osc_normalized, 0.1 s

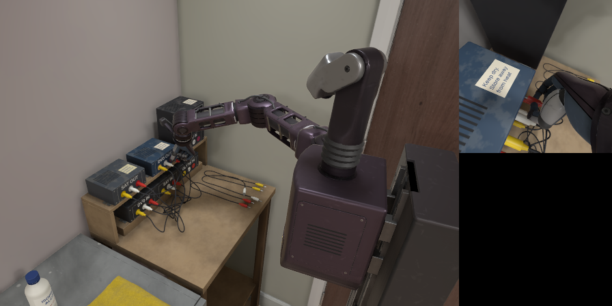R 601 -350 959, 39 31 -87, -19 -89 -40, 0, tips 14 30 90, 16 47 92, 6 38 53, -9 36 47, -18 36 43. Base. Camera 56 538 1619, 30 -80 -51, -93 -37 3

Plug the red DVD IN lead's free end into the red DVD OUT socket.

[0.009, 0.000, 0.002, -0.004, -0.003, -0.018, 1.00, 0.003, 0.007, -0.007, 0.003, -0.006, -0.009, 0.000, 0.000, 0.000, 0.000, 0.000, 0.000, 0.000, 0.000, 0.000, 0.000, 0.000, 0.000]
